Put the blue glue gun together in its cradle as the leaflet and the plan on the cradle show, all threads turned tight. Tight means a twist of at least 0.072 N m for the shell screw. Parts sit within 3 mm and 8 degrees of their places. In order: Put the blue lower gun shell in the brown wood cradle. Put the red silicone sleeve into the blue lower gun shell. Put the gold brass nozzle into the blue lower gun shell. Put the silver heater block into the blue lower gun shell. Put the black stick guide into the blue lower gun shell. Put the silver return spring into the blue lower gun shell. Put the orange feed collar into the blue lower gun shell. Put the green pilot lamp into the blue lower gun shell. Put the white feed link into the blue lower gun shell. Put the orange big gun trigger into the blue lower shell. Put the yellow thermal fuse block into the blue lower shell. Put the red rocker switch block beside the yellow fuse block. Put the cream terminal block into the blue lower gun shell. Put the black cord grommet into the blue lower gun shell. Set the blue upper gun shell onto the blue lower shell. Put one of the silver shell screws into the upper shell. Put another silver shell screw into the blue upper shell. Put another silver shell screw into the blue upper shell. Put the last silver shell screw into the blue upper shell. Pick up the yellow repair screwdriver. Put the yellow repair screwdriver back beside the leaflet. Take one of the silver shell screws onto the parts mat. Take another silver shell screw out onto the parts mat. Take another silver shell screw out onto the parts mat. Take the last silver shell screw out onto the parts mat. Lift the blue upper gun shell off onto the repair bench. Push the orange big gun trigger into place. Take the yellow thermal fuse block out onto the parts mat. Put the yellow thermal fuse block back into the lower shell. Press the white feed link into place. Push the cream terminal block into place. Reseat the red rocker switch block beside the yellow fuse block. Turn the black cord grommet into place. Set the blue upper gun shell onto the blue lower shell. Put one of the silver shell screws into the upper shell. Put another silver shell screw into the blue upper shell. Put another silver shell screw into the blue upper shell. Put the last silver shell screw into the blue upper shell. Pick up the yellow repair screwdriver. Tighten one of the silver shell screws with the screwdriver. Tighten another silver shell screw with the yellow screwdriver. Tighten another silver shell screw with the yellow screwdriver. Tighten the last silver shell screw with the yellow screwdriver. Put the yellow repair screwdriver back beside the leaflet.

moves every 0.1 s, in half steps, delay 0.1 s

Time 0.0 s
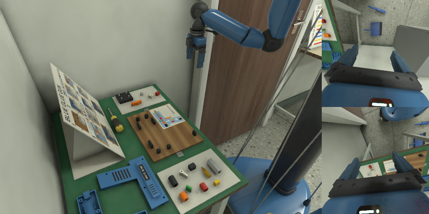C539 R541614478500600500537500407094e614579457 L559609272500600500537500407094e617564324

hold
R506500490
R514500474
R522500458
R529498446
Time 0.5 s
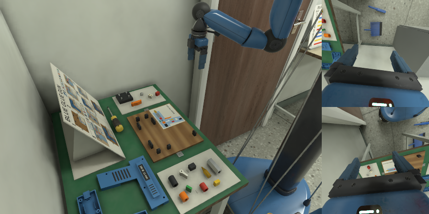C539 R543614474500600500537500407094e616579457 L559609272500600500537500407094e617564324

R528498450
R520500462
R512500478
hold
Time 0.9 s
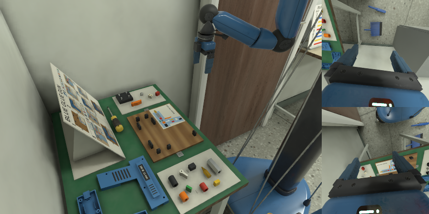C539 R548614464500600500537500407094e624579456 L559609271500600500537500407094e617564324

hold
hold
hold
B502498500
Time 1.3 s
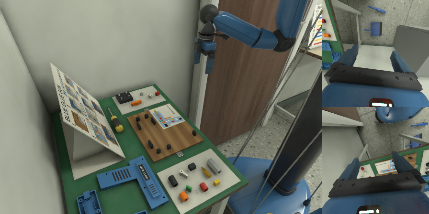C539 R548614464500600500537500407094e624579456 L559609272500600500537500407094e617564324

B507493500
B513487500
B519480500
L492500504 B525474500
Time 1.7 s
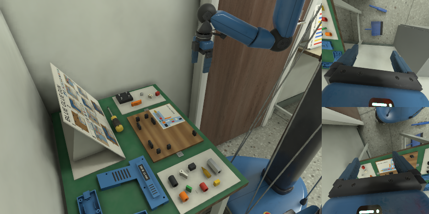C539 R544614466499600500537500407094e621579458 L555609273500600500537500407094e614564326

B530470500
B532468500
B533467500
B533466500
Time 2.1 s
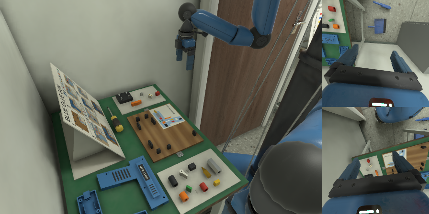C539 R525614474500600500537500407094e604579465 L536609282500600500537500407094e597564333

B532468500
B529470500
B525474500
B521479500
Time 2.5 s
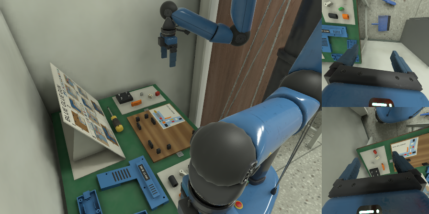C539 R507614482500600500537500407094e585579473 L518609290500600500537500407094e579564341

B516485500
B509491500
R506496496
hold
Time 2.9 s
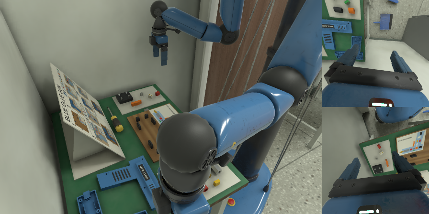C539 R499615486500600500537500407094e576579477 L509609293501600500537500407094e569564345

hold
hold
hold
hold
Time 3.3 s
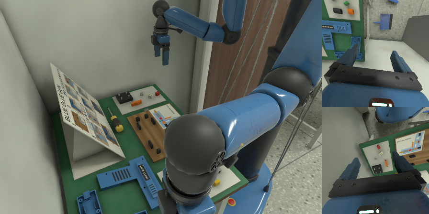C539 R501614485500600500537500407094e576579477 L511609292500600500537500407094e569564345

hold
hold
hold
hold
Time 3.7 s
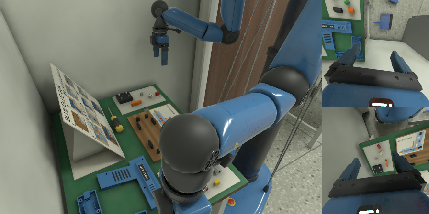C539 R500614485500600500537500407094e576579477 L510609293500600500537500407094e569564345

hold
hold
hold
hold
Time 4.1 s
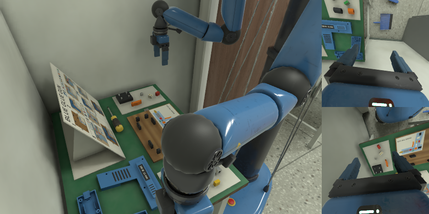C539 R500614485500600500537500407094e576579477 L511609293500600500537500407094e569564345

hold
hold
R502502500500520500460 L488514512500500500487
R502506500500542500460 L472534524500502500500
R504510500500560500460 L458550536500504500500
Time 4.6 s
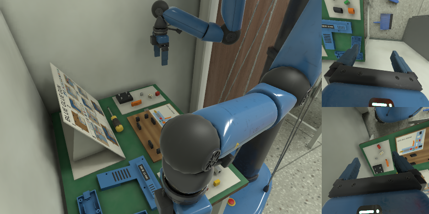C539 R500614485500600500531500405094e576579477 L510610294500600500537500407094e569564346

R504512500500572500500 L448560544
R504512500500578500460 L444566547500504500500
R504510500500580500460 L444566549
R506510500500580500469 L444566549500504502500
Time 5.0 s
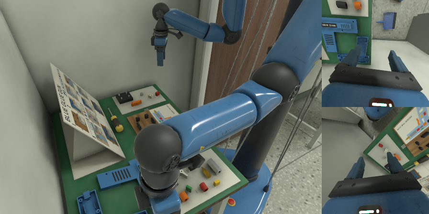C539 R501617485500600500479500402059e578579477 L499623303501600500534500406081e564563348

R506512500500580500500 L448562544
R506512500500580500500 L460546534500502502500
R504510502500578500500 L472530522
R504510502500578500500 L486514512
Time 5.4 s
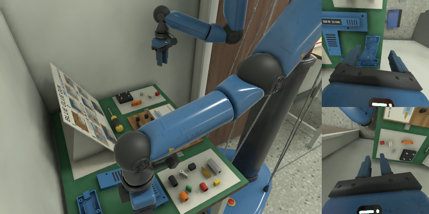C539 R502620485500600500426500433028e579578477 L488637312501600500533500405081e555558350

R506510500500576500500
R506508498500560502500
R504506500500540502500
R502502500500520500500
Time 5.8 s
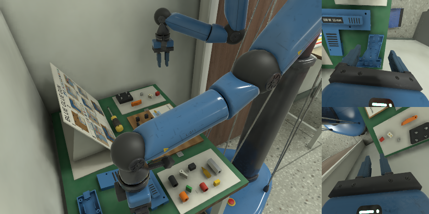C539 R503622485500600500402500481028e581578477 L486638314500600500532500405081e554557350

L500500500
hold
R498500500500500500500
hold
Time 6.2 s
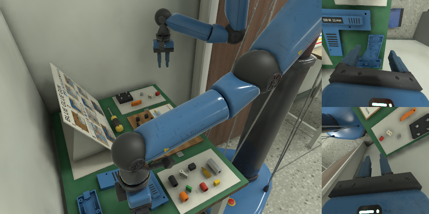C539 R503622485500600500401500490028e581578477 L486638314500600500532500405081e554557350

L500500500
R502508500e502510500 L500510500e500510500
R502526500e502526500 L500524500e500526500
R500540500e502538500 L500540500e500538500
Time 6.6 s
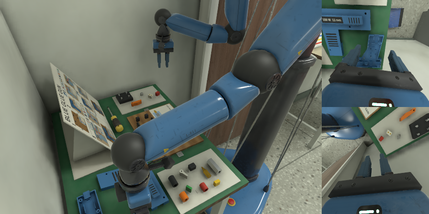C539 R503623485500600500401500490028e581579477 L486639314500600500532500405081e553557350

R498548500e500542500 L500548500e498538498
R500548500e502540500 L500548500e496538498
R500544500e502540500 L500544500e498538500
R500536500e500540500 L500536500e502542502
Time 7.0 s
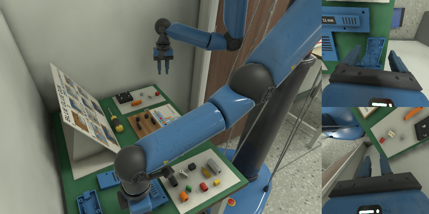C539 R503633485500600500401500490028e581587477 L486650314500600500532500405081e553565350

R500522500e498538500 L500522500e506544504
hold
hold
hold
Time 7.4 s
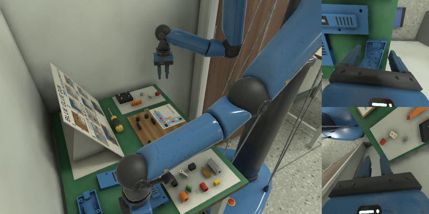C539 R503639485500600500401500490028e581595477 L486655314500600500532500405081e554574350

hold
hold
hold
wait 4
L502516500500502500500
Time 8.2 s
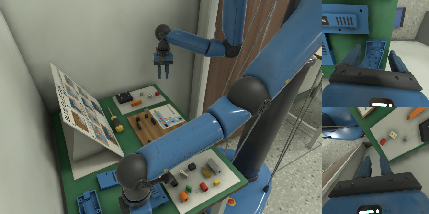C539 R503639485500600500401500490028e581594477 L486655314500600500532500405081e553573350

L504532502
L502534502
L500530500
L500518500
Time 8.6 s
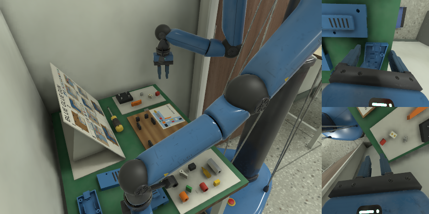C539 R503639485500600500401500490028e581595477 L486661314500600500532500405081e552571349

hold
hold
L500498500498500500464
hold
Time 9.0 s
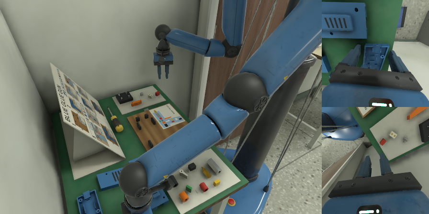C539 R503639485500600500401500490028e581595477 L486663314500600500532500405081e550569348

L500500500500500500500
hold
hold
hold
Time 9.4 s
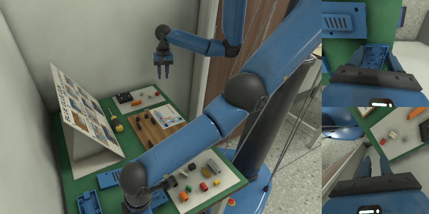C539 R503639485500600500401500490028e581595477 L486663314500600500532500405059e550570348

hold
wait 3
L500474500
L504448504
L520446518
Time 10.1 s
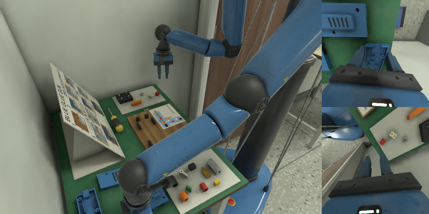C539 R503639485500600500401500490028e581595477 L486659314500600500531500405058e551571349

L540452534
L558466549
L575486561
L583498569
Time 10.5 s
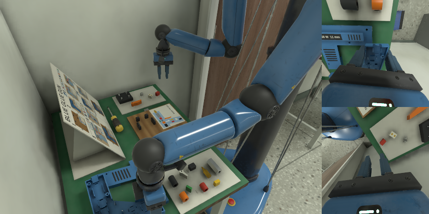C539 R503639485500600500401500490028e581595477 L496650322500600499532500405058e565583357

L585502571
L585502571
L585502571
L575502577
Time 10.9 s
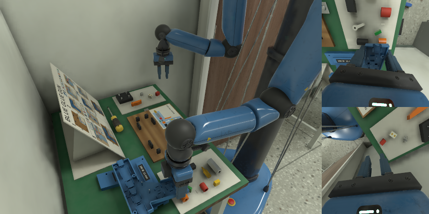C539 R503639485500600500401500490028e581595477 L515650338500600499532499405058e586593369

L559500587
L537500598
L515500604
L501500608
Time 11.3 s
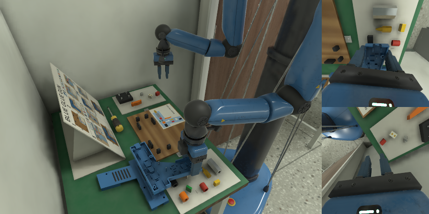C539 R503639485500600500401500490028e581595477 L526650358500600499532499405058e602596377

L499502610
L499502610
L499500610
L499498608
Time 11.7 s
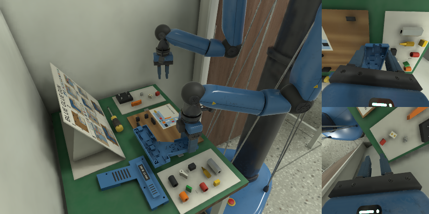C539 R503639485500600500401500490028e581595477 L526650382500600499532499405058e605596378

L499500606
L499508588
L499518556
L498518526
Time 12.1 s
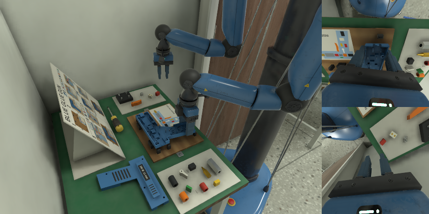C539 R503639485500600500401500490028e581595477 L526652403500600499531499405058e602596380

hold
L498500502
hold
hold
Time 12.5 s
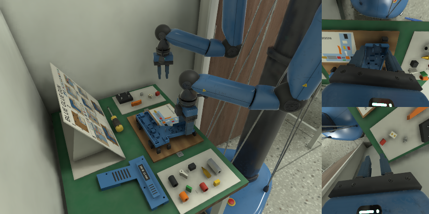C539 R503639485500600500401500490028e581595477 L526653405500600500532500405058e601596380

hold
hold
L502500498500500502500
L506500498
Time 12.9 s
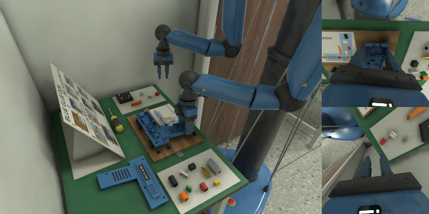C539 R503639485500600500401500490028e581595477 L525653405500600500532500405058e601596380

L504500498500500502500
L502502500
L500508500
L500512500
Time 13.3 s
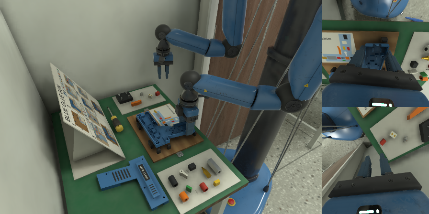C539 R503639485500600500401500490028e581595477 L526654405499600500532500405058e602596380

L500514500
L500516500
L500516500
L500514500
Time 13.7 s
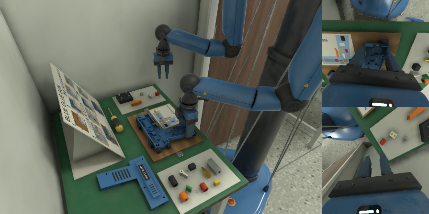C539 R503639485500600500401500490028e581595477 L526658405500600500532500405058e602596380

L500512500
L500512500
hold
hold
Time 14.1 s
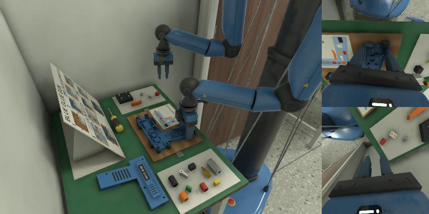C539 R503639485500600500401500490028e581594477 L526660405500600500531500405058e602596380

L500502500500500500512
hold
hold
hold
hold
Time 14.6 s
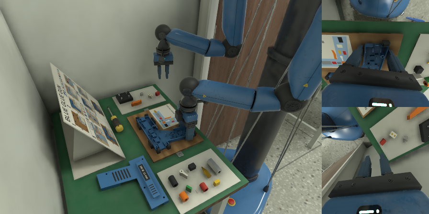C539 R503639485500600500401500490028e581595477 L526661405500600500531500405070e602596380

hold
L500474500
L502450496500500502466
L504436480
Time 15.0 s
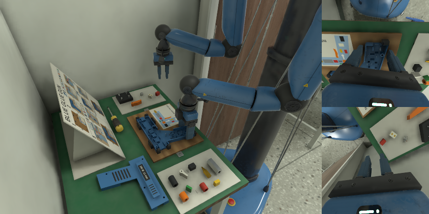C539 R503639485500600500401500490028e581595477 L526657405499600500531500405070e602596380

L508434458500498500500
L511458430500494498500
L513486406498494498500
L515500396498494500500
